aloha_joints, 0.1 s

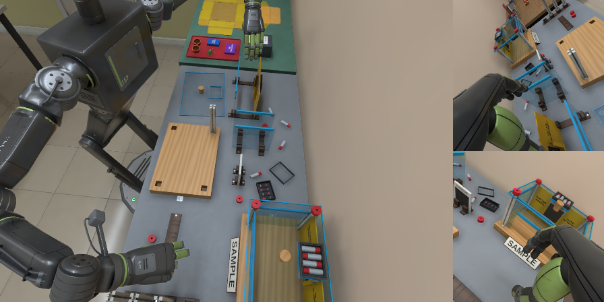R joints 52 80 -46 81 117 -68 -35, 466 -446 247, -6 23 -97, 85 53 8, 51, tips 15 14 124, 24 80 125, 6 80 125, -10 40 66, -21 39 60. L joints 70 86 -56 108 122 -73 -44, 390 332 314, 4 -7 -100, -42 90 -8, 96, tips 15 12 123, 21 -106 124, 4 -106 125, -13 -107 122, -28 -104 102. Torso joints 452. Base. Camera 635 -506 892, -19 52 -83, 92 39 3
[1.230, 1.500, -0.980, 1.880, 2.122, -1.277, -0.772, 1.00, 0.015, 0.012, 0.123, 0.021, -0.106, 0.124, 0.004, -0.106, 0.125, -0.013, -0.107, 0.122, -0.028, -0.104, 0.102, 0.916, 1.392, -0.803, 1.410, 2.035, -1.189, -0.609, 0.53, 0.015, 0.014, 0.124, 0.024, 0.080, 0.125, 0.006, 0.080, 0.125, -0.010, 0.040, 0.066, -0.021, 0.039, 0.060, 0.452, 0.000, 0.000, 0.000]

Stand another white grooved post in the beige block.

[1.232, 1.499, -0.978, 1.879, 2.122, -1.280, -0.770, 1.00, 0.015, 0.012, 0.123, 0.021, -0.106, 0.124, 0.004, -0.106, 0.125, -0.013, -0.107, 0.122, -0.028, -0.104, 0.102, 1.030, 1.338, -0.873, 1.174, 2.011, -1.270, -0.617, 0.53, 0.015, 0.014, 0.124, 0.024, 0.080, 0.125, 0.006, 0.080, 0.125, -0.010, 0.040, 0.066, -0.021, 0.039, 0.060, 0.451, 0.000, 0.000, 0.000]
